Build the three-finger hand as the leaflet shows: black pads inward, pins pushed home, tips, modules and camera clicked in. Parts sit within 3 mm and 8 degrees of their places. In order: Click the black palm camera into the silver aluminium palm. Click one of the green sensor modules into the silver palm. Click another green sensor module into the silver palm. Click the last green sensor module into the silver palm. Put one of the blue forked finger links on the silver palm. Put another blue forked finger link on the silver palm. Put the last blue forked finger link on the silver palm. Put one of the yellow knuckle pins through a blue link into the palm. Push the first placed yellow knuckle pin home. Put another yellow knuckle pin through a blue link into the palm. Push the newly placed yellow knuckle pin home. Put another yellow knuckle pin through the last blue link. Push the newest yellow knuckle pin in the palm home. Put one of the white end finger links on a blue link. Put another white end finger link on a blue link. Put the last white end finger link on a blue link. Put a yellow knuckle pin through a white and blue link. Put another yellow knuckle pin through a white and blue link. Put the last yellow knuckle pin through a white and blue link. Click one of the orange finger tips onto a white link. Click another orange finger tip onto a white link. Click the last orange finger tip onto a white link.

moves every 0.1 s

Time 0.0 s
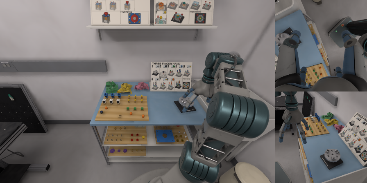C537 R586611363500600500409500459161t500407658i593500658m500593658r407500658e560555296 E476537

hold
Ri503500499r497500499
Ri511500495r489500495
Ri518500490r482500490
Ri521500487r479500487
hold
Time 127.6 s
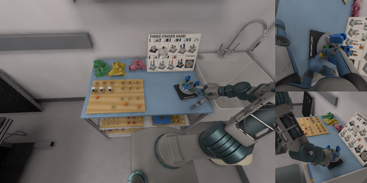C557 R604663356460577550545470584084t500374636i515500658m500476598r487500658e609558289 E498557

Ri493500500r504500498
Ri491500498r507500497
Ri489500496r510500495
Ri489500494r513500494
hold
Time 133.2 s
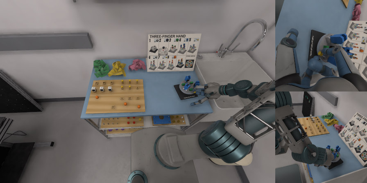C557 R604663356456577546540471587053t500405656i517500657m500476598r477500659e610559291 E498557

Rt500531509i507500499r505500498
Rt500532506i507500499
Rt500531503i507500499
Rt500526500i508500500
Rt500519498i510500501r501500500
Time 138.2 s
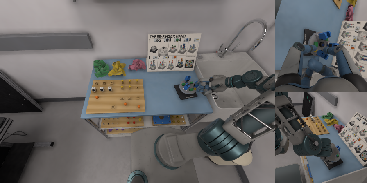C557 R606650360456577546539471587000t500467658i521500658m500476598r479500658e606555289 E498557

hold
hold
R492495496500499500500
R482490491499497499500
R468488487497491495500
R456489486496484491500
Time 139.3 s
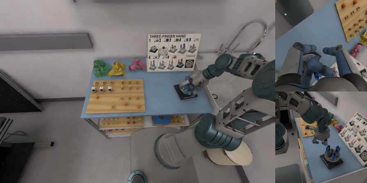C557 R573645352465593514474476594000t500467658i520500657m500476598r480500657e582548285 E498557

R450502502501464481500
R452503503502464480500
R453504503504464479500
R454505503505465479500
R455506504505467478500
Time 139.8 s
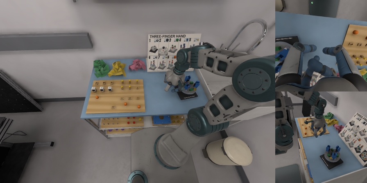C557 R548647353496600506417493556000t500467658i520500657m500476598r480500657e572547289 E498557

R457507505505468478500
R458508505506469477500
R459509504507469477500
R460509504507470477500
R461510505507471477500
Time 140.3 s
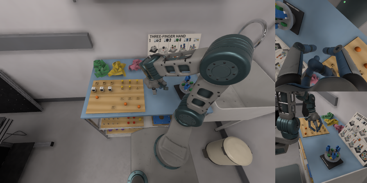C557 R528651356528593523404528503000t500467658i520500657m500476598r480500657e552548304 E498557

R462511505507471476500
R463512504508471476500e430516505
R464513504508471477500e432517498
R466514504509471478500e432520491
R465514504509471479500
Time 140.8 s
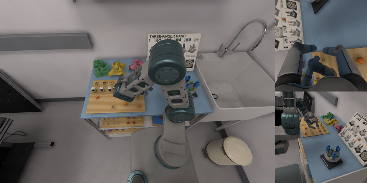C557 R509656359543572554433566465000t500467658i520500657m500476598r480500657e516555306 E498557

R467515504510472480500
R469516504511472481500
R467518505512473482500
R466521506512475484500
R468523509510481489500
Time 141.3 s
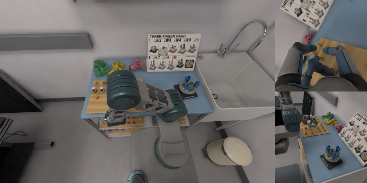C557 R490664362529545584480589459000t500467658i520500657m500476598r480500657e486573294 E498557

R474524512507487493500
R485519514503493497500
R496513515501497499500
R502507510
hold
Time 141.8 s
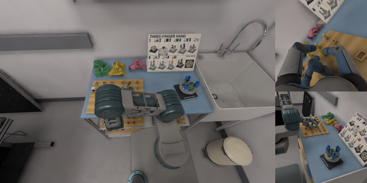C557 R483671368521537590492593464000t500467658i520500657m500476598r480500657e476585293 E498557

hold
hold
hold
hold
R502501505
R504503510
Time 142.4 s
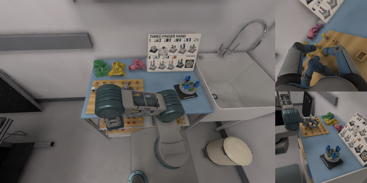C557 R483671369521538590491593463000t500467658i520500657m500476598r480500657e476586294 E498557

R504504511
R503503509
R501502505
hold
hold
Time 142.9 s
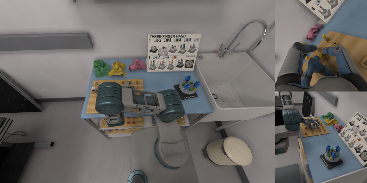C557 R484673373521538590491593463000t500467658i520500657m500476598r480500657e476587297 E498557

hold
Ri493500500r507500500
hold
Ri493500500r507500500
Ri496500500r505500500
Ri493500499r507500499
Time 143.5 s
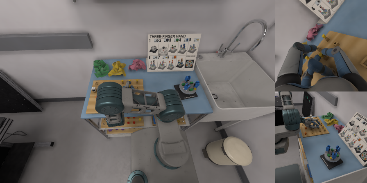C557 R484673373521538590491593463000t500467658i515500658m500476598r485500658e476587297 E498557

Ri491500498r508500499
Ri490500497r509500498
Ri488500495r511500496
Ri487500493r513500493
Ri488500494r510500494
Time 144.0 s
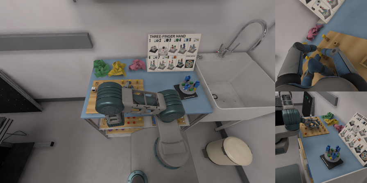C557 R484673373521538590491593463000t500467658i514500660m500476598r486500660e476587297 E498557

hold
hold
R500491501e508493502
R501482501
R506479501500501500500
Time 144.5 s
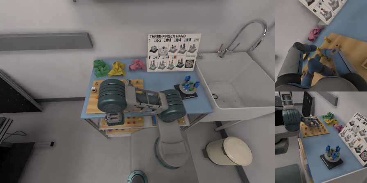C557 R485668373521538590491593463000t500467658i514500659m500476598r486500659e478584298 E498557

R513481501499503500500
R524481504496509501500
R535480507492516503500
R539482510488521505500
R538485512486524507500
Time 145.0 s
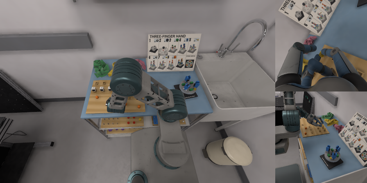C557 R500659376539551577477586455000t500467658i514500659m500476598r486500659e492568306 E498557

R537488514484524510500
R537489515482523513500
R538490516481520516500
R539492516480517518500
R540493517480513520500
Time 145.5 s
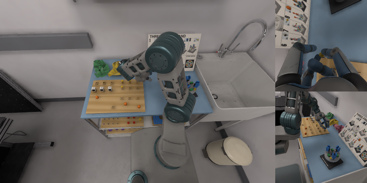C557 R520655382543582538439557445000t500467658i514500659m500476598r486500659e521555319 E498557

R541494517479511520500
R542496518479509520500
R542498519478507520500
R546499519477507519500
R550501519476507518500
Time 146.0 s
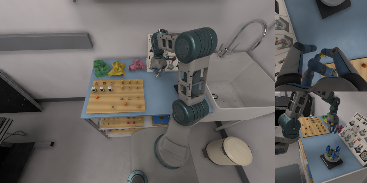C557 R542653391514599496418509443000t500467658i514500659m500476598r486500659e546555329 E498557

R554504518476508515500
R557506517477510512500
R560508513478513508500
R562510510480515504500
R562512504484515500500
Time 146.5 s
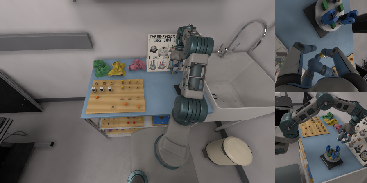C557 R573656397493591459409478465000t500467658i514500659m500476598r486500659e565575353 E498557

R561512499488514498500
R560511492492511497500
R557511487495508497500
R548509484
R539507483
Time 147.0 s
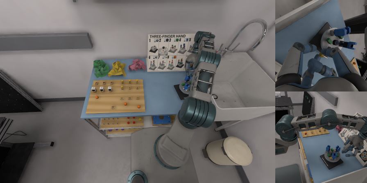C557 R602660391490587451404478481000t500467658i514500659m500476598r486500659e586595356 E498557

R527505485
R515504488499500500500
R502504492
R494505494
R493503496
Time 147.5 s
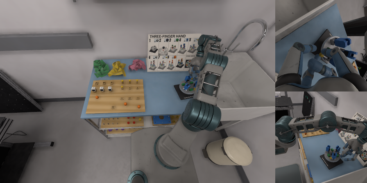C557 R606662386490586450404478481000t500467658i514500659m500476598r486500659e592595352 E498557

R497501499
hold
hold
hold
R500500500500499501500
R499501500500497502500
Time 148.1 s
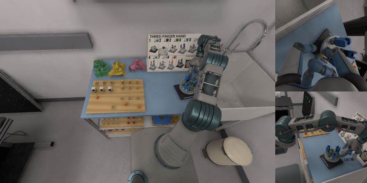C557 R606662386490586450404478481000t500467658i514500659m500476598r486500659e592594352 E498557

R498501500499495503500
R498501500499495503500
R498501500499496502500
R498500500
R497500499
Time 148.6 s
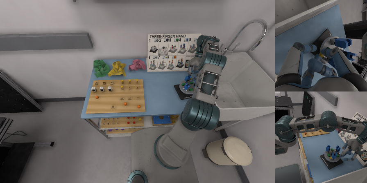C557 R605663386490585448407473474000t500467658i514500659m500476598r486500659e591595353 E498557

R496500499
R497500498
R497500498
R497500499
hold
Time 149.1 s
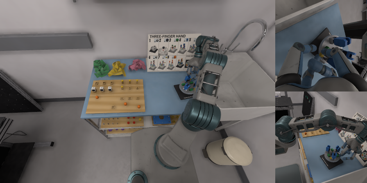C557 R603663386490585448407474474000t500467658i514500659m500476598r486500659e591594352 E498557

hold
hold
R500499499500501497500
R499499499499502495500
R500499499498503495500
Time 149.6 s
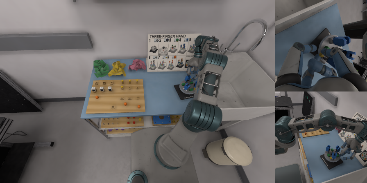C557 R603663385493585448406477476000t500467658i514500659m500476598r486500659e591594352 E498557

R499499500498502496500
hold
hold
hold
hold
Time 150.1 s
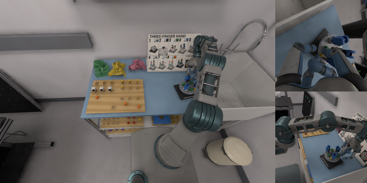C557 R603662385495585447405480478000t500467658i514500659m500476598r486500659e591596352 E498557

Rt500511500i507500500r493500500
hold
Rr493500500
Ri507500500r493500500
Ri507500500r493500499
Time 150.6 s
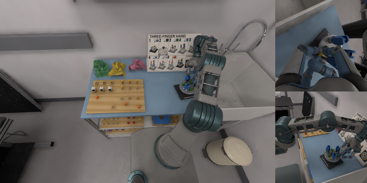C557 R602662385495585447405480478000t500478658i518500659m500476598r478500659e591596352 E498557

Ri507500499r493500499
Ri507500499r491500500
Ri507500499r489500501
Ri510500501r488500502
Ri515500503r491500501
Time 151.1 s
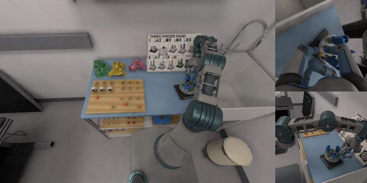C557 R603662385495584447405480478000t500478658i527500657m500476598r465500659e591596352 E498557

Ri513500502r494500499
Ri511500501
Ri506500499r498500498
R498500500500502499500
R494500499500504500500
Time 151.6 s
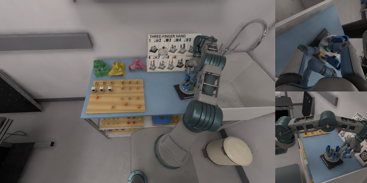C557 R602662385494585447404480479000t500478658i541500658m500476598r459500658e591596352 E498557

R491500498500505500500
R491499496500504500500
R492498496500503500500
R492498496500502500500
R492499498
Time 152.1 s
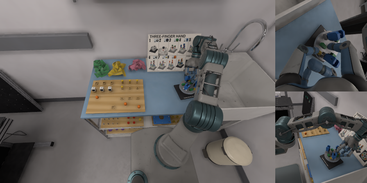C557 R598662384491585447403480485000t500478658i541500658m500476598r459500658e589590351 E498557

R492500498500501500500
R494499498
R497499499500501500500
hold
hold
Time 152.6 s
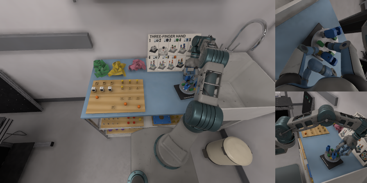C557 R596662383490585448403481487000t500477658i541500658m500476598r459500658e588588350 E498557

Rt500501499
R500499500t500502499
R504494502
R509487504t500503499
R508480504t500501500
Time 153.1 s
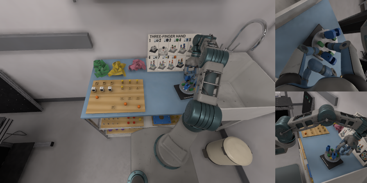C557 R597659384490585447403480487000t500479657i541500658m500476598r459500658e588588351 E498557

R504476502t500499501
R501478501t500498501
R500484500500500500500
R500492500
hold
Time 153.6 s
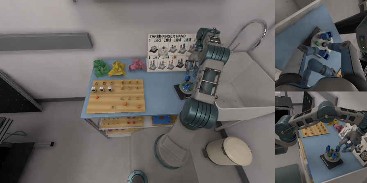C557 R598650384490585448403480487000t500478658i541500658m500476598r459500658e586584350 E498557

hold
hold
Rt500490500i493500502r507500502
hold
Rt500491500
Ri491500500r509500500
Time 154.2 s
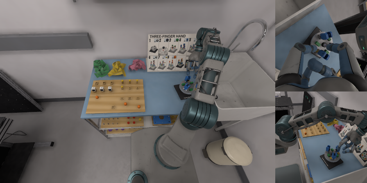C557 R598650384490585448403480487000t500469658i535500660m500476598r465500660e586584350 E498557

Ri490500499r511500499
Ri489500499r511500499
Ri490500498r510500498
hold
hold
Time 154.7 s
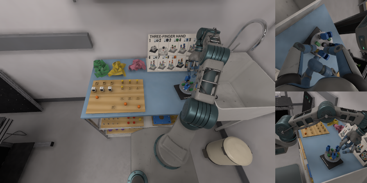C557 R598650384490585448403480487000t500467658i522500658m500476598r478500658e586584350 E498557

R492492501501502499500
R481484501502505497500
R465482501504513492500
R452486501506524486500
R448493500505533482500
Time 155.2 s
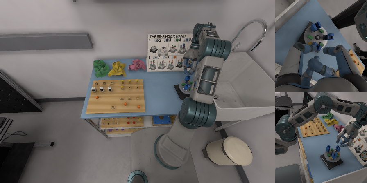C557 R585644385490589454400492505000t500467658i521500657m500476598r480500657e576571346 E498557

R449498498504539480500
R450502497502543480500
R450504496501544482500e451484490
R454506496500544486500
R459507497500542490500
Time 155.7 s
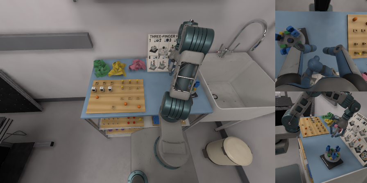C557 R560645384490593466434519572000t500467658i521500657m500476598r480500657e550559341 E498557

R462508497501541494500
R464508496501540497500
R466509495501541502500
R467510496500541506500
R468511496499541510500
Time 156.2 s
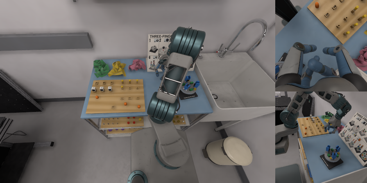C557 R540650382472594480501521598000t500467658i520500657m500476598r480500657e542558335 E498557

R469511497499540513500
R471511497498538516500
R472510497496536518500
R473511498494535519500
R474511498492534521500
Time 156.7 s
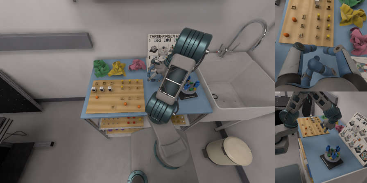C557 R523656381443582504555535576000t500467658i520500657m500476598r480500657e545557331 E498557

R474512498490533522500
R474512500488532523500
R473513500485532524500
R473513501482531524500
R471514502480531524500
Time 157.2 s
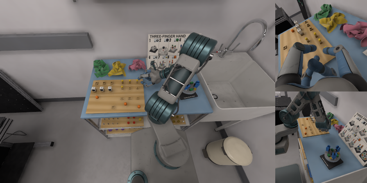C557 R508662382423558527563573524000t500467658i520500657m500476598r480500657e555565336 E498557

R469515503479529522500e509528516
R466517506481524518500e499527518
R466518508485518513500e490525518
R473515509492510507500e487520516
R482511508
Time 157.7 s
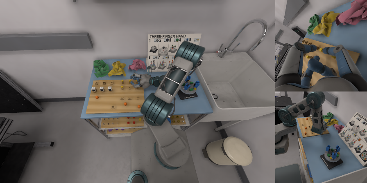C557 R491669385421546541541589479000t500467658i520500657m500476598r480500657e554577345 E498557

R491505505500501500500
R497502502
hold
hold
hold
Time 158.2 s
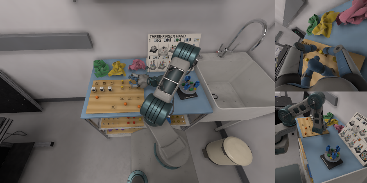C557 R489671387421546542540589478000t500467658i520500657m500476598r480500657e551579346 E498557

R496502502
R492504504500500501500
R491505505
R493504504
R496502501501500500500
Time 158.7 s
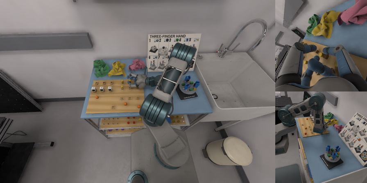C557 R485673388421545542540589478000t500467658i520500657m500476598r480500657e549581349 E498557

hold
hold
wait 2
Ri493500500r507500500
hold
Ri493500500r507500500
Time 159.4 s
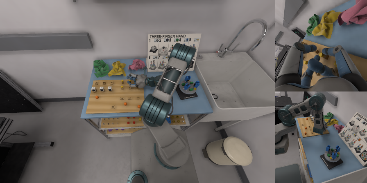C557 R485673388421545542540589479000t500467658i516500658m500476598r484500658e549582349 E498557

Ri495500500r505500500
Ri493500499r507500499
Ri492500499r508500499
Ri491500498r509500498
Ri488500496r512500495
